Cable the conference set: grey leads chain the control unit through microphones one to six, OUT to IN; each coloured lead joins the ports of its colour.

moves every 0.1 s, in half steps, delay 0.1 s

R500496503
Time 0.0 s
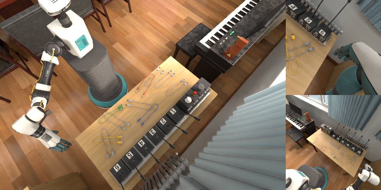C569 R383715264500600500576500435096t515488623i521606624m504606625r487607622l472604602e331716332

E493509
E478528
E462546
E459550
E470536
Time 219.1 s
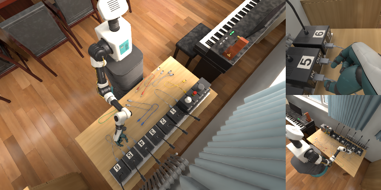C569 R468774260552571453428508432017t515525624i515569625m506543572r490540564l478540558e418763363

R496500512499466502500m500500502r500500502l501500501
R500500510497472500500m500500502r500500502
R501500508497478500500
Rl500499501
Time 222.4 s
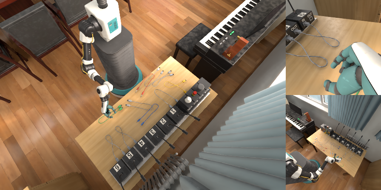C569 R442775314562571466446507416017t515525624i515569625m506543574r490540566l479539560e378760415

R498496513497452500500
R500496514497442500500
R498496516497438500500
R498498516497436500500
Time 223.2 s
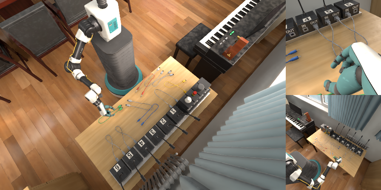C569 R441777321569571513515503401017t515525624i515569625m506543574r490540566l479539560e357739404

R502516514497442500500
R503518512497446498500
R505520513497454498500
R505520511498466499500
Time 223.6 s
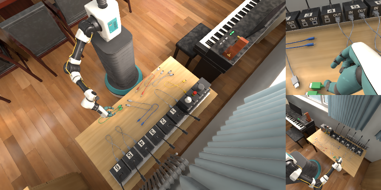C569 R441780323561571535548501412017t515525624i515569625m506543574r490540566l479539560e363738399

R503520510498480499500
R501514506
R499506504500498500500
hold
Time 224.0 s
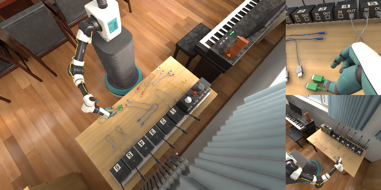C569 R441784324557571541559500419017t515525624i515569625m506543574r490540566l479539560e368740397

hold
R506504502
R513514502
R524528505500498500500
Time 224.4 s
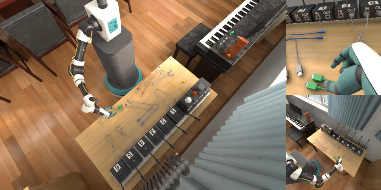C569 R442785324557571542559500419017t515525624i515569625m506543574r490540566l479539560e369741397

R527536504
R524540505499498502500
R515536503499498502500
R507526505
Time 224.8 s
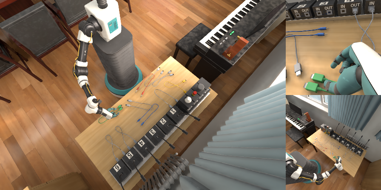C569 R446792325556571542560500420017t515525624i515569625m506543574r490540566l479539560e377745398

R502516504
R497506508
R496500512
R496498517
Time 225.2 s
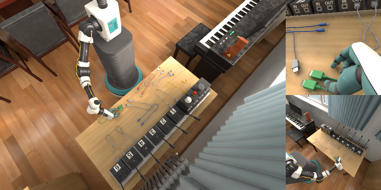C569 R446796325556571543560500420016t515525624i515569625m506543574r490540566l479539560e377746398

R500498520
R507498517
R512498514
R516498512
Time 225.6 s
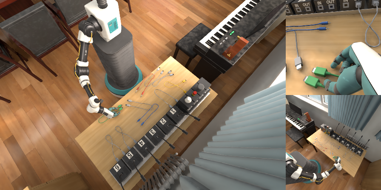C569 R447796328556571543560501420016t516525624i515569625m506543574r490540566l479539560e375747400

R513498512
R509498509
hold
Rt499498501
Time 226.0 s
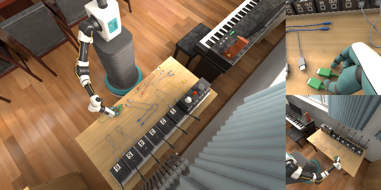C569 R449796329556571543560501420016t516525624i515569625m506543574r490540566l479539560e376748401

Rt498498501
hold
hold
R504498505t499504500i500498500
